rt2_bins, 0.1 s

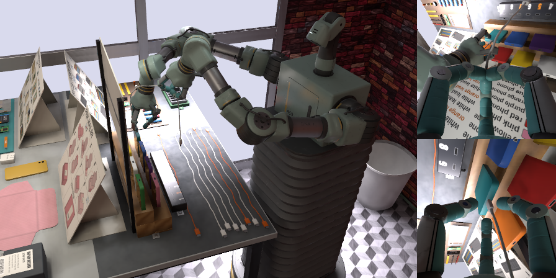R 577 -355 192, 20 -8 -98, 92 -34 22, 32, tips 0 -23 146, 22 13 146, -20 12 146. L 509 -208 398, 12 -56 -82, -23 79 -57, 0, tips 0 7 134, 8 -4 134, -6 -4 134. Base. Camera 1031 943 1116, -41 -70 -59, -87 49 3

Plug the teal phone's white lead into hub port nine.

0 119 131 131 128 128 128 200 128 128 128 128 128 128 128 128 128 128 128 128 128 128 128 255 128 128 128 128 128 128 128 128 128 128 128 128
